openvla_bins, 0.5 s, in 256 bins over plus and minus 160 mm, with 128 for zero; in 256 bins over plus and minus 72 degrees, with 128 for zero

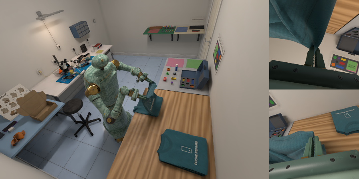R 94 80 1135, 94 33 6, -22 73 -65, 5. L 174 -80 1295, 83 54 -15, 49 -58 65, 5. Base. Camera 1884, -14 -73 -67

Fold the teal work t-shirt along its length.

128 128 128 128 128 128 10 128 128 128 128 128 128 11 128 128 128
